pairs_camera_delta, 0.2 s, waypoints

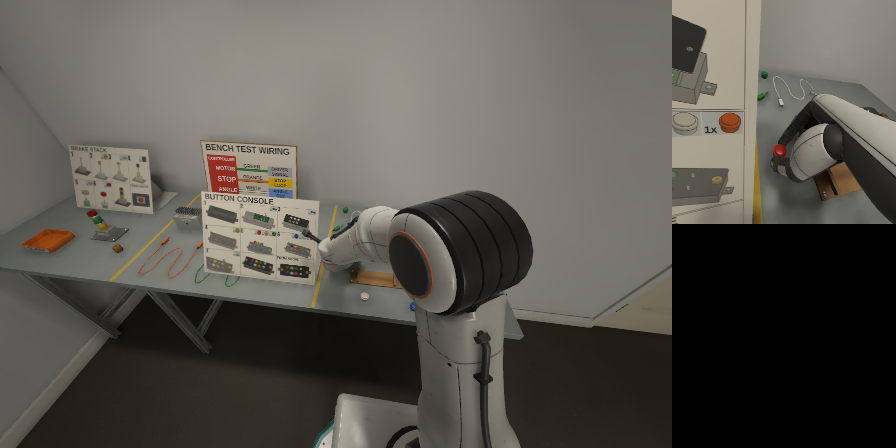R 4 130 908, -24 55 80, 61 -55 57, 11, tips 22 42 177, 23 86 178, 9 62 101, -14 57 90, -30 56 82. Base. Head 8 41. Camera 1578, 0 -75 -66

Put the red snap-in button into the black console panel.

position x=+7 y=-15 z=-10 rotation rx=+0.0 ry=+0.8 rz=+0.6 grip=-11 thumb thumb_x=+1 thumb_y=+12 thumb_z=-3 index index_x=+1 index_y=-10 index_z=-3 middle middle_x=+0 middle_y=+0 middle_z=-4 ring ring_x=+0 ring_y=+0 ring_z=-4 little little_x=+1 little_y=+1 little_z=-4 | base forward=+0 left=+0 turn_left=+0.0 | head pan=-0.1 tilt=+0.0
